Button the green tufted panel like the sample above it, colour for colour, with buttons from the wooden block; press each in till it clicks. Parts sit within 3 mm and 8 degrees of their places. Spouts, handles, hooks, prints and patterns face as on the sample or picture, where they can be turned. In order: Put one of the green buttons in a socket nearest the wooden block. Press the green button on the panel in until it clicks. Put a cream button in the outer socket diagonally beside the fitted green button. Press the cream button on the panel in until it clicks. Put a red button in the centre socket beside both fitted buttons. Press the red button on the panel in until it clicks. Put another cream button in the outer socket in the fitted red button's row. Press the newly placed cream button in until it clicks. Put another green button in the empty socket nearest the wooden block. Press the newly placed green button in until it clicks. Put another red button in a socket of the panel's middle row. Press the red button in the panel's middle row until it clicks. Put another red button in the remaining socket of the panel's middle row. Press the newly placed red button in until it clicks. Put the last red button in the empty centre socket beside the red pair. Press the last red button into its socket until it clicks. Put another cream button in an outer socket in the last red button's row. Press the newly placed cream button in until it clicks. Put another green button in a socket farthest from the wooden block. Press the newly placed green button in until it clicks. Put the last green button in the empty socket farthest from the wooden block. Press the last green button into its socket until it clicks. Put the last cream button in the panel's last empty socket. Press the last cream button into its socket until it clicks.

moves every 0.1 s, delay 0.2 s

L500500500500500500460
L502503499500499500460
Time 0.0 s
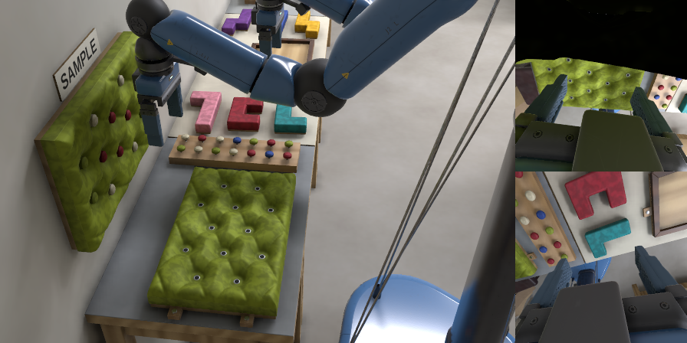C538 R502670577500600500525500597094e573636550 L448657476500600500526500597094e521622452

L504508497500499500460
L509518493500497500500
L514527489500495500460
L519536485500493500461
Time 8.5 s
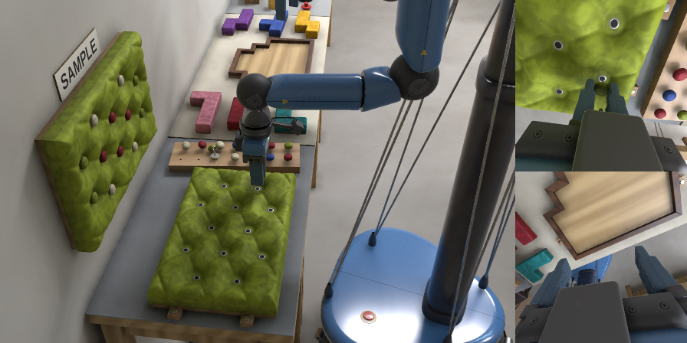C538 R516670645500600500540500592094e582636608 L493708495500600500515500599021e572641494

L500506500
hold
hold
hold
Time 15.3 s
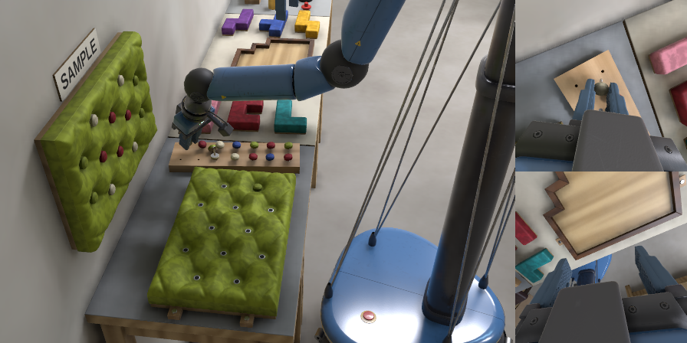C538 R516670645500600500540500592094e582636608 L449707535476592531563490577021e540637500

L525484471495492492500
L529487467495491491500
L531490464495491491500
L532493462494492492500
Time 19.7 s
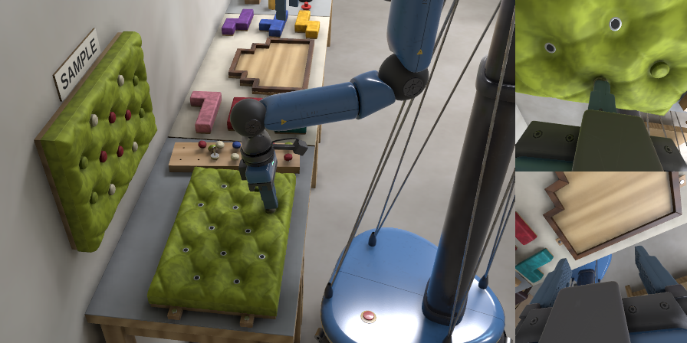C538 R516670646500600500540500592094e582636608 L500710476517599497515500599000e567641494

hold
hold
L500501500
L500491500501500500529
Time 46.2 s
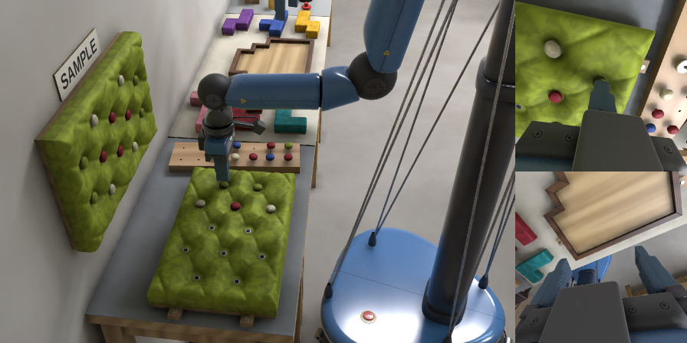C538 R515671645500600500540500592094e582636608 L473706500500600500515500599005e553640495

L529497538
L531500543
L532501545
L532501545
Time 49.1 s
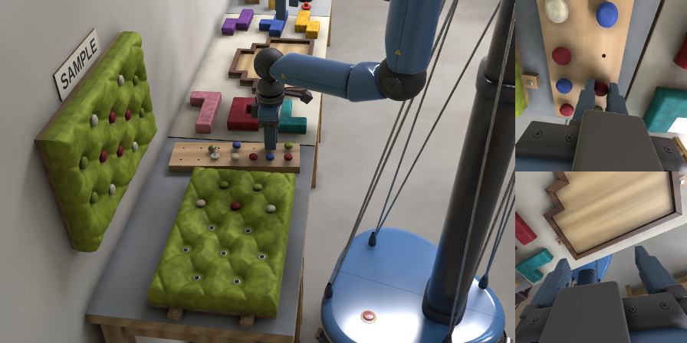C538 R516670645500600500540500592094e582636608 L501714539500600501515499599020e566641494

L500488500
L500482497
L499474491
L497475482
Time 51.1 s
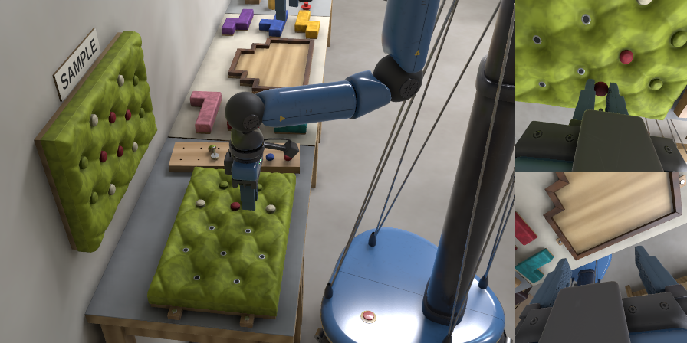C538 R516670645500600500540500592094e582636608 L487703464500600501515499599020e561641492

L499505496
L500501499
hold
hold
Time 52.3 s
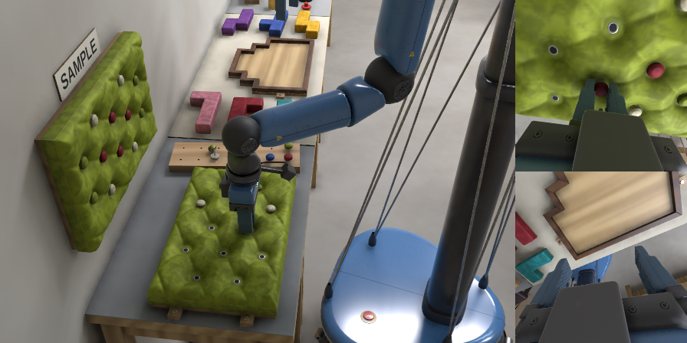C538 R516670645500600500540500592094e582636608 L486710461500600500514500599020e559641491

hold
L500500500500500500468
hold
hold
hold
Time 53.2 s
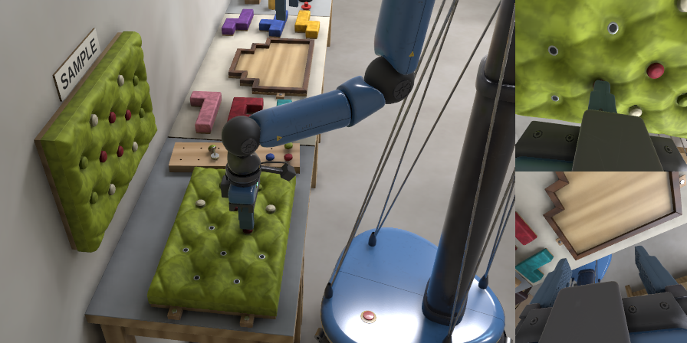C538 R516670645500600500540500592094e582636608 L486710461500600500514500599000e559641491

L502507500
L502509499
L502512500
L501512500
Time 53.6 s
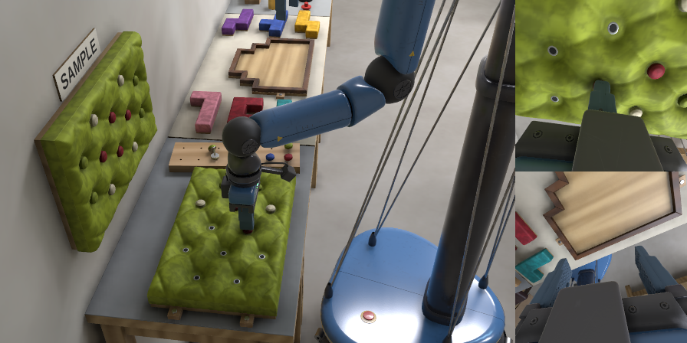C538 R516670646500600500540500592094e582636608 L486711461499600500515501599000e559641491

hold
hold
hold
L502501500
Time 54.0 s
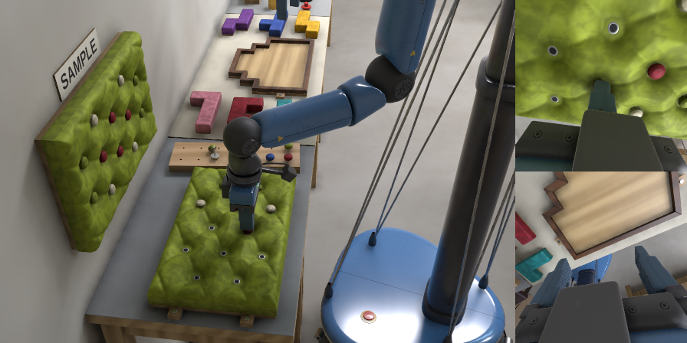C538 R516671646500600500540500592094e582636608 L486711460499600499515501599000e559641491

L502490501500500499536
L500484505
L500485512
L502489523
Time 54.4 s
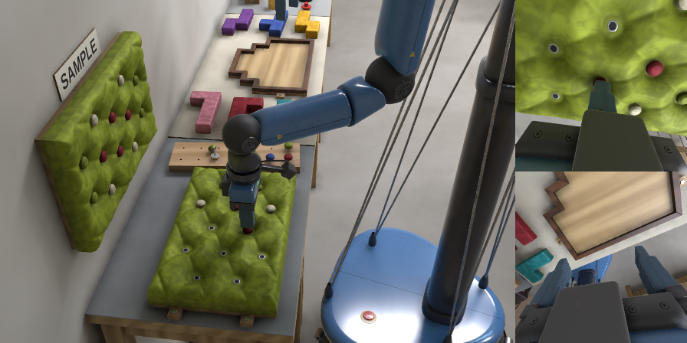C538 R515670645500600500540500592094e582636608 L486707461500600500515500599000e560641492

L502493534
L502497543
L501500547
L501501549
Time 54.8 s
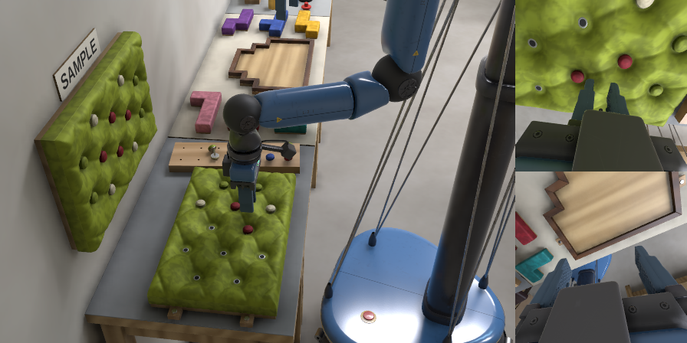C538 R516670646500600500540500592094e582636608 L487704475500600499515501599036e565641494

L501501550
L501500550
L502500551
L502500550
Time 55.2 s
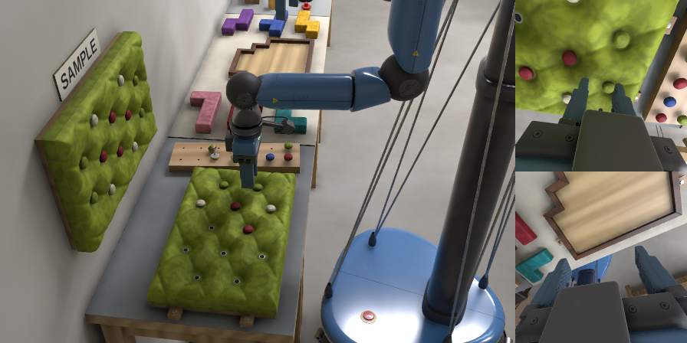C538 R515670645500600500540500592094e582636608 L488704497500600499515501599036e567641494

L501500549
L500503545
L500506539
L501508527
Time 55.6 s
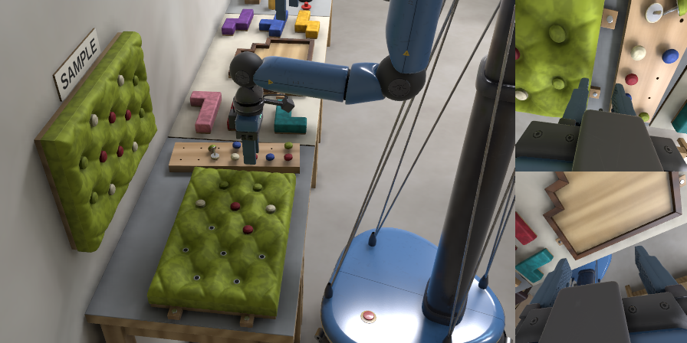C538 R516670645500600500540500592094e582636608 L489705520500600499515501599036e564641495

L500509516
L500506508
hold
L500500500
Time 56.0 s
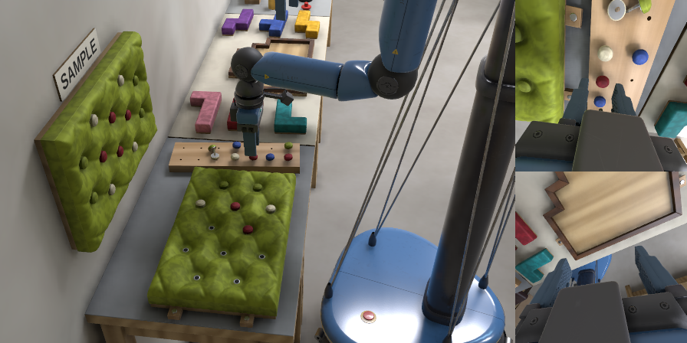C538 R516670645500600500540500592094e582636608 L489708527500600499514501599036e562641496

hold
L501502500
L502509500501500500500
L502515500
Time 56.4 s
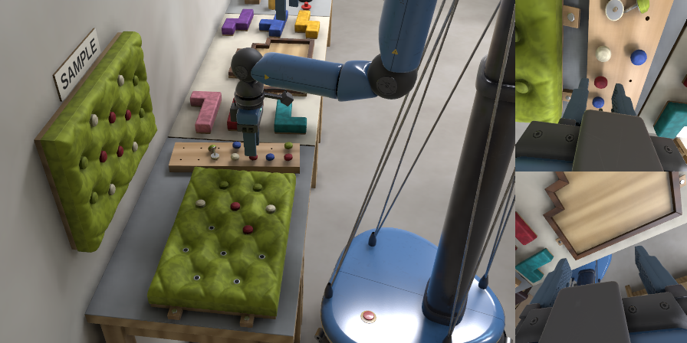C538 R516670645500600500540500592094e582636608 L489709527500600500515500599036e562641496

L501514499
L500509500
L500504500
hold
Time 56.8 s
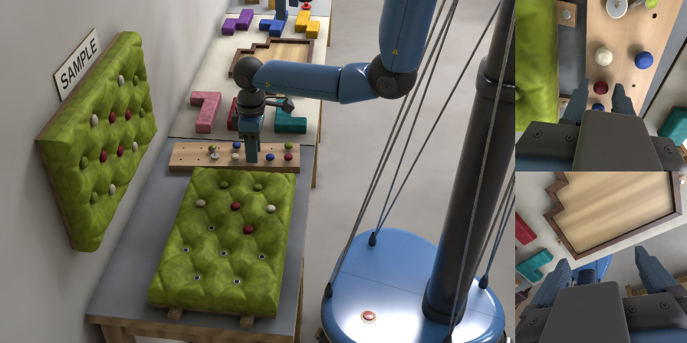C538 R516670645500600500540500592094e582636608 L489714527500600500515500599036e562641496

hold
L500500500500500500464
hold
hold
L500499500
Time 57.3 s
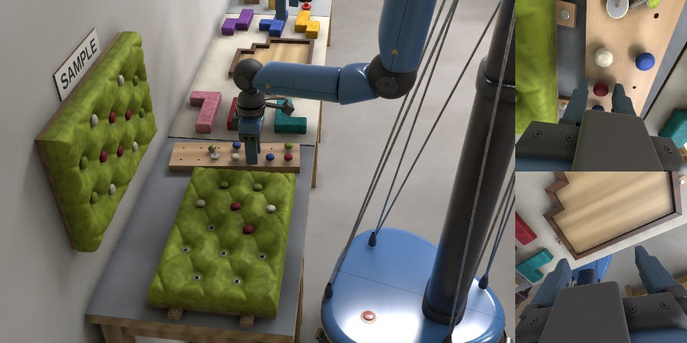C538 R516670645500600500540500592094e582636608 L489715527500600500515500599022e561641496

hold
hold
L500499500
L501496500
L501492500
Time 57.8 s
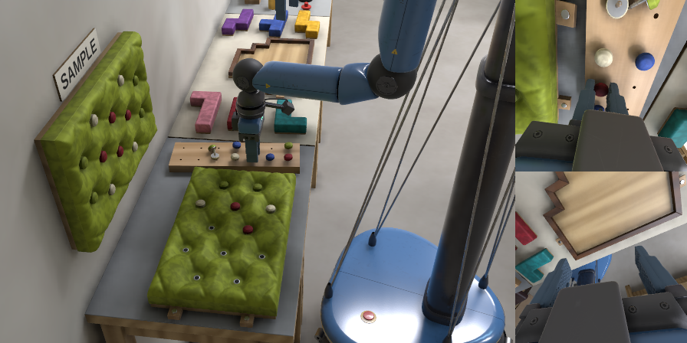C538 R516670645500600500540500592094e582636608 L489714527500600500515500599020e561641496

L501488500
L500481497
L497475492
L494476483
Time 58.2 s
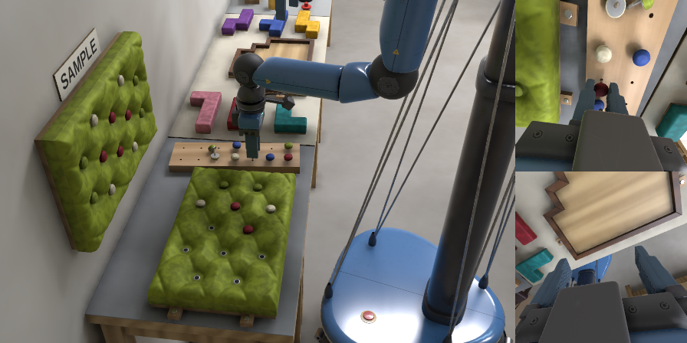C538 R516670645500600500540500592094e582636608 L489709526500600500515500599020e563641496

L491483472
L487491463
L485497456
L483499452
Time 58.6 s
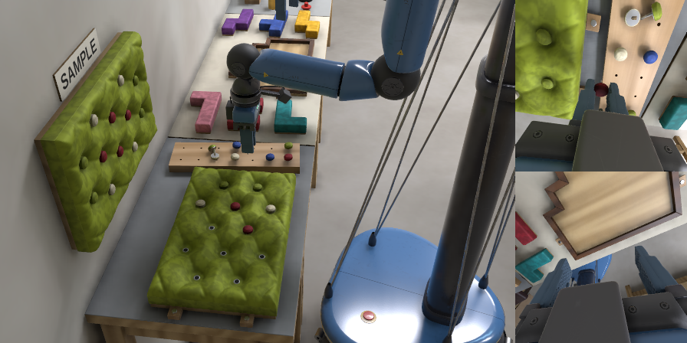C538 R516670645500600500540500592094e582636608 L485701515500600501515499599020e563641495

L483500452
L484500452
L484500452
L483500452
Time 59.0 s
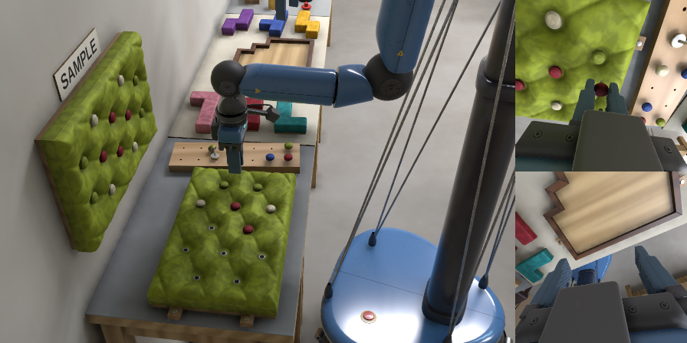C538 R516670645500600500540500592094e582636608 L477701491501600501515499599020e558641494

L483500451
L484502454
L486506460
L489510469
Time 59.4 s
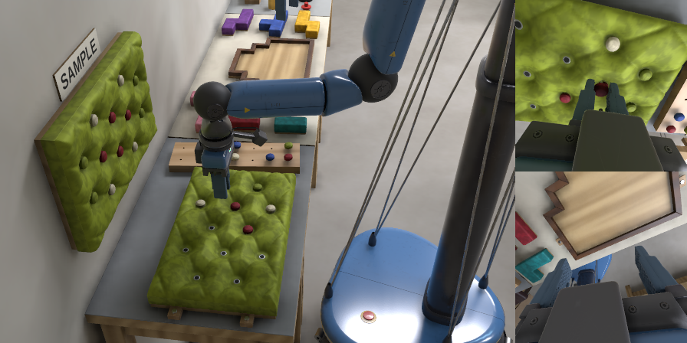C538 R516670645500600500540500592094e582636608 L471701473500600501515499599020e549639490

L493514480
L497512489
L499505496
hold
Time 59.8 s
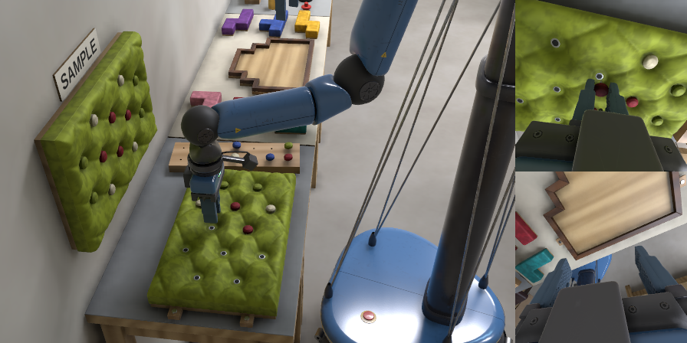C538 R515670645500600500540500592094e582636608 L468707463501600500515500599020e543638487

hold
hold
L500504501
L500507501
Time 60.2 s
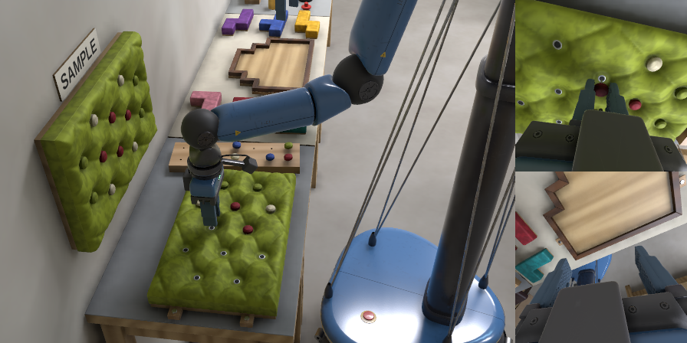C538 R516670645500600500540500592094e582636608 L468707463500600500515500599020e543638487

L500507500
L500506500500501501512
hold
L500501500500500500500
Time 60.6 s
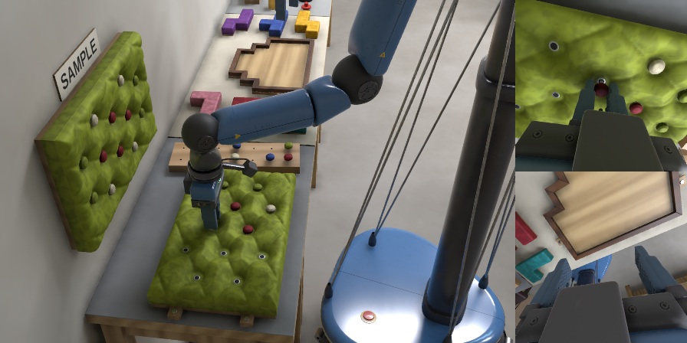C538 R515670645500600500540500592094e582636608 L468710463500600500515500599020e543638487

L500500500
hold
hold
L500499500500500500468
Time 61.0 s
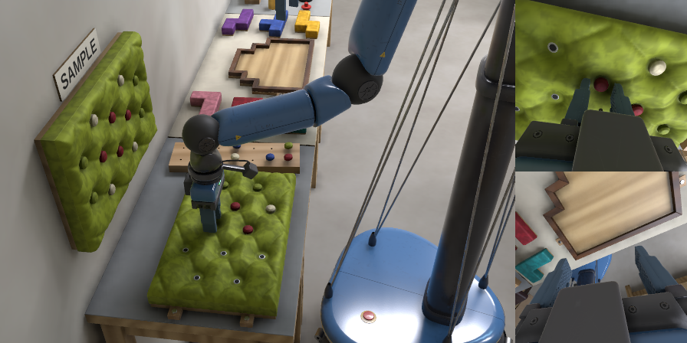C538 R516670645500600500540500592094e582636608 L467710463500600500515500599032e543638487

hold
hold
hold
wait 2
L500501500
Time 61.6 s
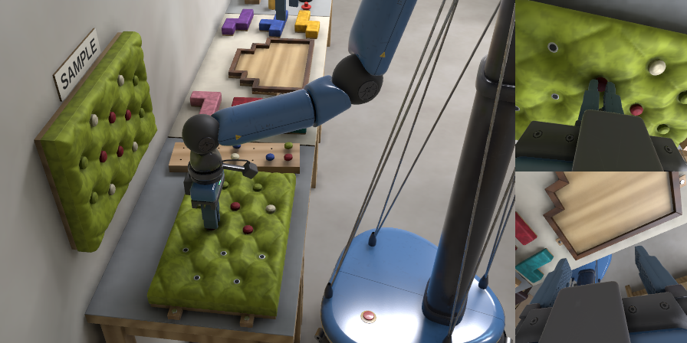C538 R516670645500600500540500592094e582636608 L467710463500600500515500599000e543638487

L499504500
L498507500
L498510501
L498512500
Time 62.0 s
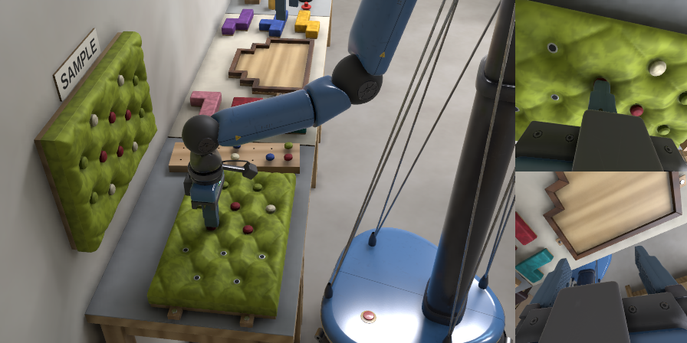C538 R516670645500600500540500592094e582636608 L467710463500600500515500599000e542637487

L498512500
hold
hold
L498501500
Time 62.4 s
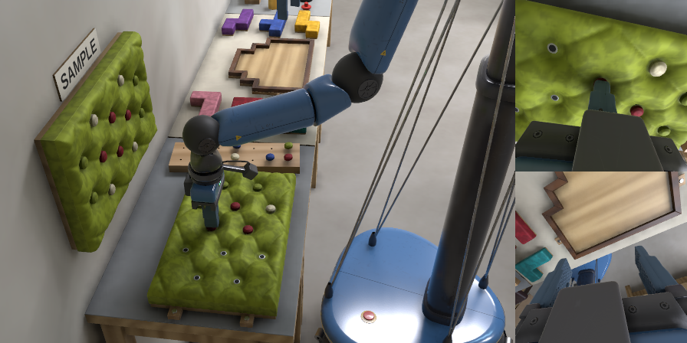C538 R517670646500600500540500592094e582636608 L467711463499600500515500599000e541637486

L499490501500500500536
L501484504
L507485510
L516489519
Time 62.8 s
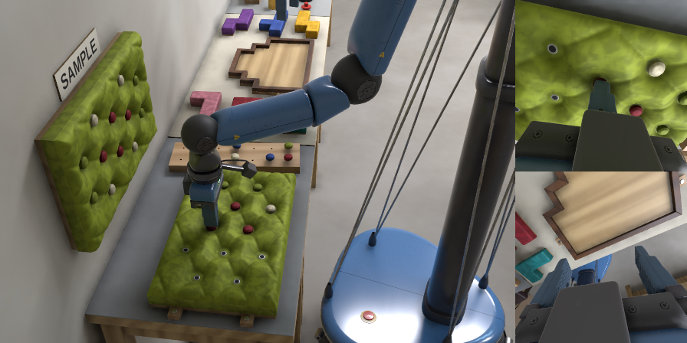C538 R515671645500600500540500592094e582636608 L467707464500600500515500599000e543638487

L522493528
L526497534
L527500537
L529501539
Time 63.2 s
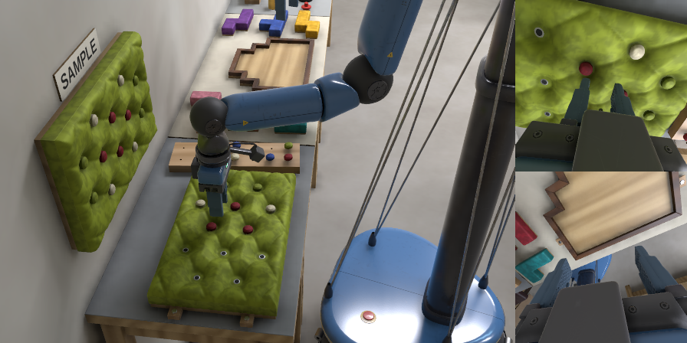C538 R516670646500600500540500592094e582636608 L476704475500600500515500599036e554640492

L529500540
L529500540501500500500
L530500539
L530500539
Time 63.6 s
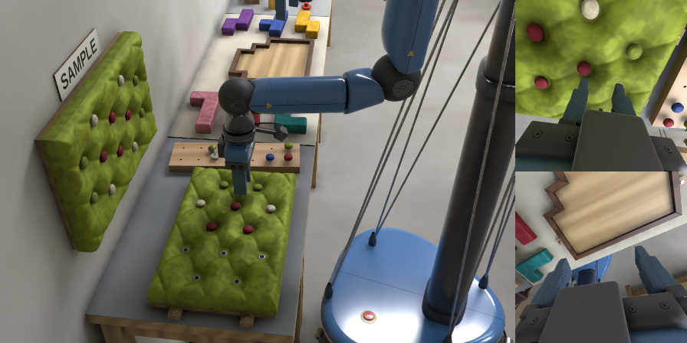C538 R515670645500600500540500592094e582636608 L488704493500600500515500599036e568641494

L529500540
L529500540
L528501539
L526503536
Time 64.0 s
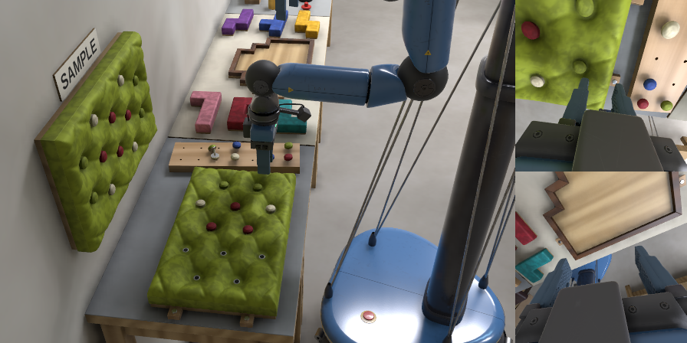C538 R516670645500600500540500592094e582636608 L501704510499600500515501599036e579640491

L522506531
L516509522
L509510513
L504507506
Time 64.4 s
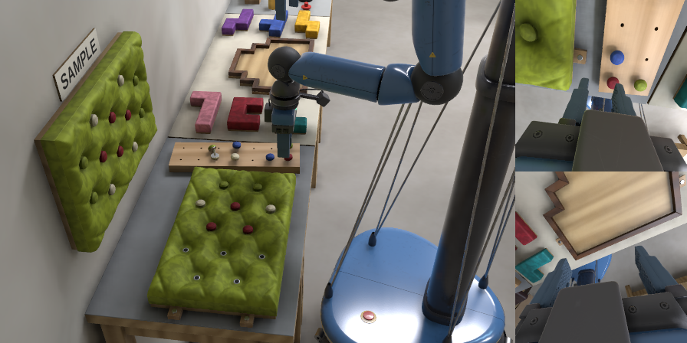C538 R516670645500600500540500592094e582636608 L511706523499600500515500599036e581639486

hold
hold
hold
L499502501
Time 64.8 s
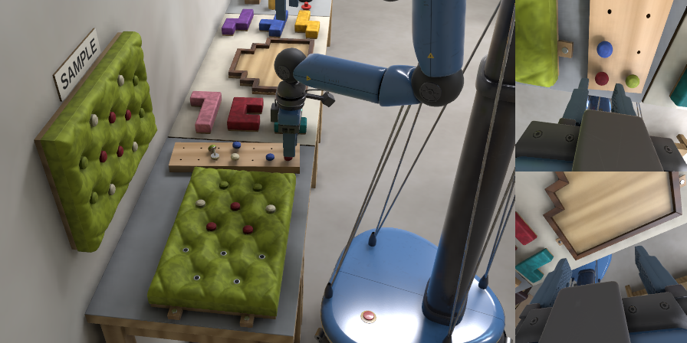C538 R515670645500600500540500592094e582636608 L512708525500600500515500599036e581639486

L498505501
L497507501
L497507501
L499508501
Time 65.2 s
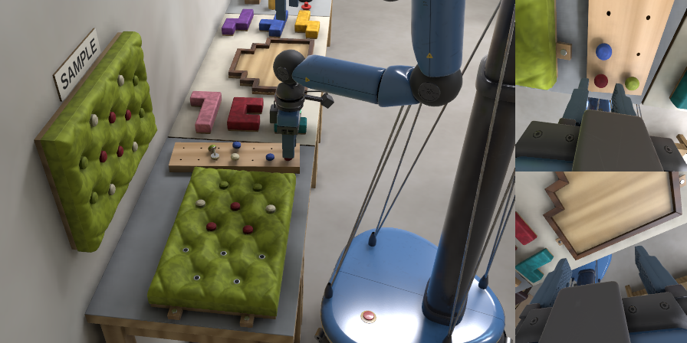C538 R516670645500600500540500592094e582636608 L511710525500600500515500599036e580640486

L501509500
L500507500
L500505500
hold
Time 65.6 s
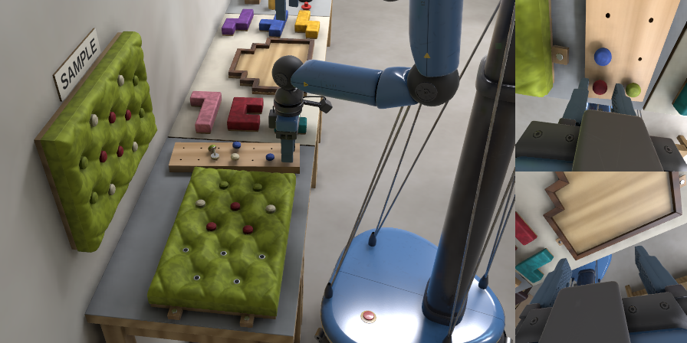C538 R516670645500600500540500592094e582636608 L511714526500600500515500599036e579640487

hold
L500500500500500499464
hold
hold
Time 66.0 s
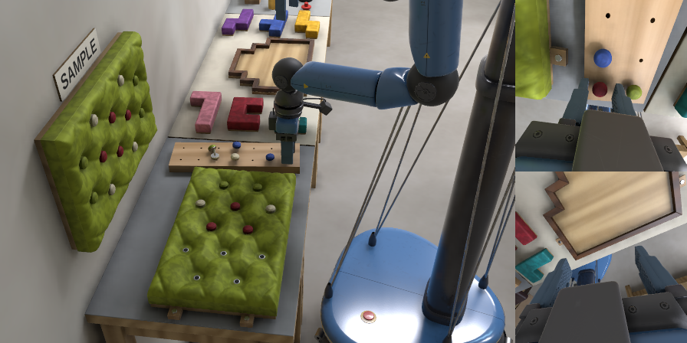C538 R516670645500600500540500592094e582636608 L511714526501600500515500599036e579640487

hold
hold
hold
L500499500
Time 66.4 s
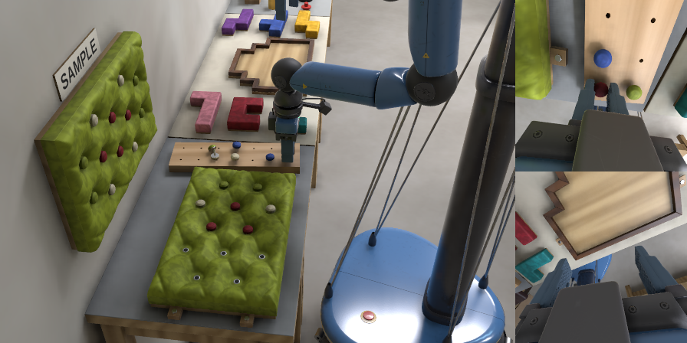C538 R516670645500600500540500592094e582636608 L511714526501600500515500599020e579640487

L500497500
L500494500
L500490500
L499485499
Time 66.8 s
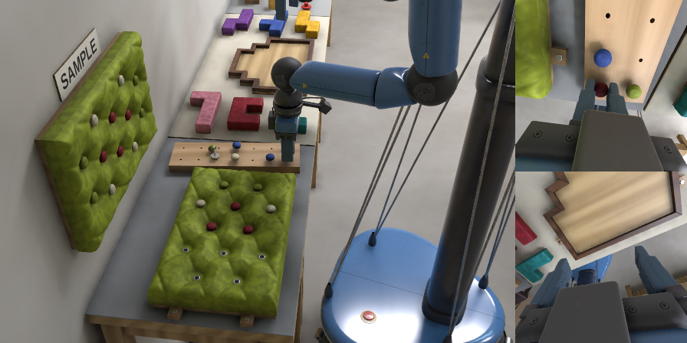C538 R516670645500600500540500592094e582636608 L511712526501600500515500599020e579640487

L498478495
L496474489
L491479479
L486487469
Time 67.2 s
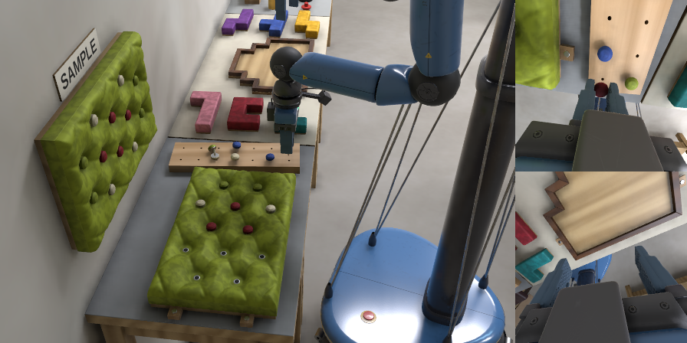C538 R516670645500600500540500592094e582636608 L510704523501600501515499599020e581640487

L481494461
L479498456
L478500454
L478501454
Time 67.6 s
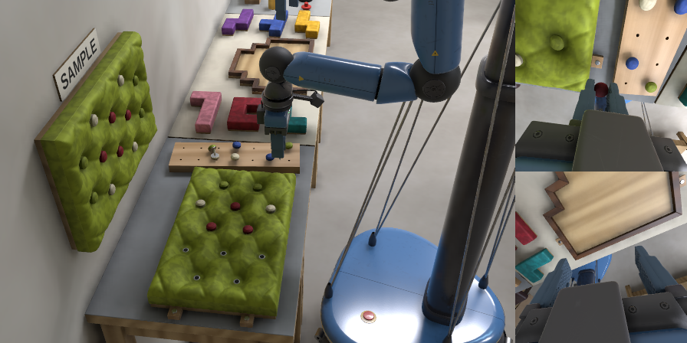C538 R516670645500600500540500592094e582636608 L501700505501600501515499599020e580640492

L478501453
L478500453
L478500453
L478500453
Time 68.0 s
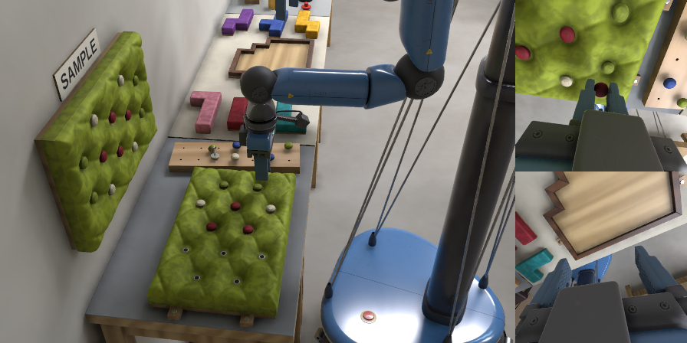C538 R516670645500600500540500592094e582636608 L493701487501600501515499599020e572641495

L478500454
L478500454
L478500454
L478501455
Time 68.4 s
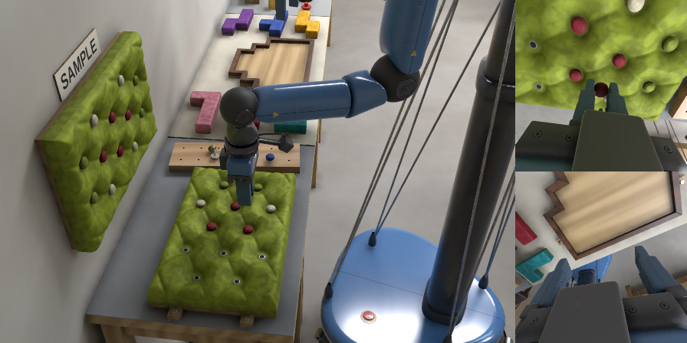C538 R516670645500600500540500592094e582636608 L482701464501600501515499599020e559641492

L480504459
L483507464
L489512475
L494514486
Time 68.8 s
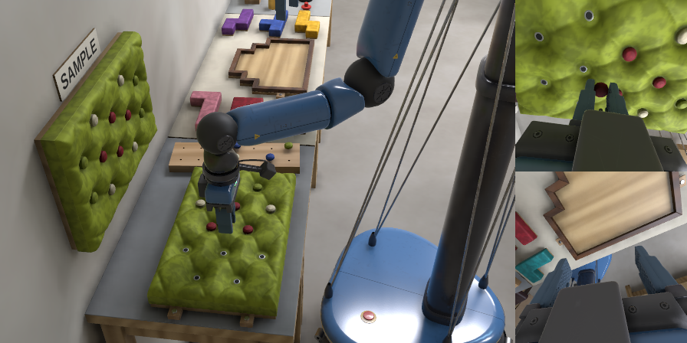C538 R515670645500600500540500592094e582636608 L475703449501600501515499599020e546638484

L497509494
hold
hold
hold
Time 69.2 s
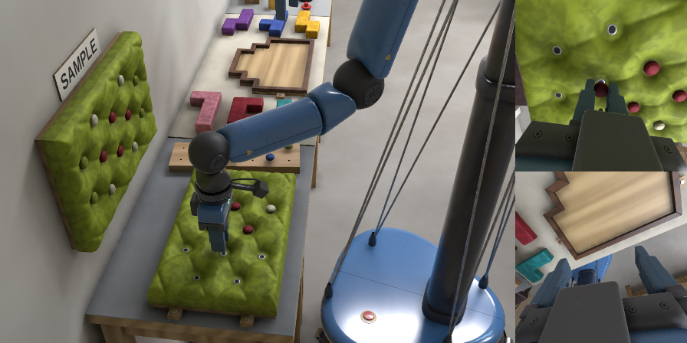C538 R516670645500600500540500592094e582636608 L473707444501600500515500599020e542637482

L501503501500499501500
L501507501
L501508500
L500506500500500500512
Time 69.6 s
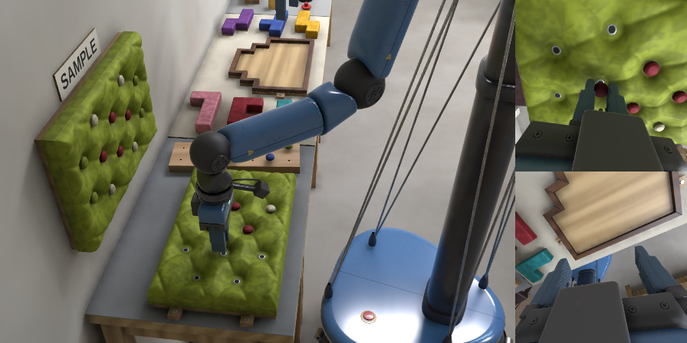C538 R516670645500600500540500592094e582636608 L473709445500600500514500599020e543637482

hold
hold
L500500500
L500500500500500500468
